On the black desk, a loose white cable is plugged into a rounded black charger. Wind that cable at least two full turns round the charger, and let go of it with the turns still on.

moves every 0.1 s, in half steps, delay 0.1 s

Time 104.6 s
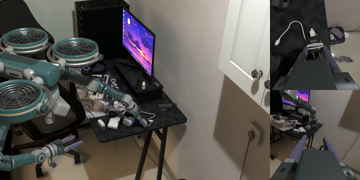C532 R434806610568514572573491433054e354775535 L521847700545587520540500408047e443773696

hold
hold
hold
hold
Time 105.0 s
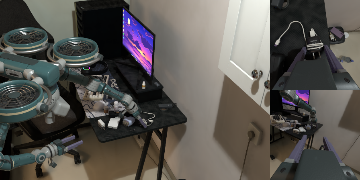C532 R434806610568514572573491433054e354775535 L521847700545587520540500408067e443773696

hold
L500494500
L500476500
L500450500
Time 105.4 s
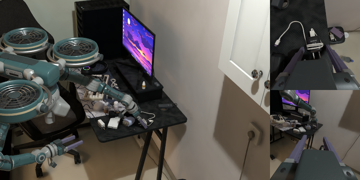C532 R434806610568514572573491433054e354775535 L521846700545587520540500408072e443772698

L500418500
L500396500
L500384502
L500388500
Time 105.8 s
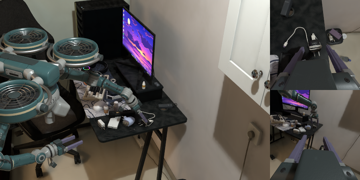C532 R434806610568514572573491433054e354775535 L521829700546587520540500408072e442765707

L500406500
L500432500
L500464500
hold
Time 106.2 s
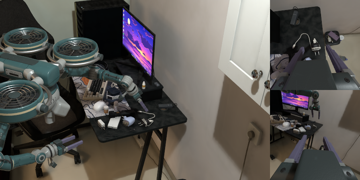C532 R434806610568514572573491433054e354775535 L521812700546587520540500408072e442760710

hold
hold
hold
hold
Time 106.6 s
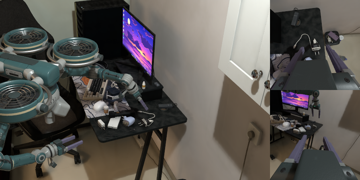C532 R434806610568514572573491433054e354775535 L521811700545587520540500408072e442760710

hold
hold
hold
hold
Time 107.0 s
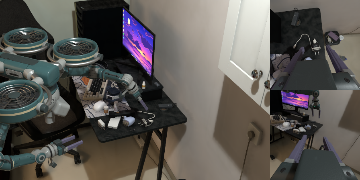C532 R434806610568514572573491433054e354775535 L521812700545587520540500408072e442760710

done
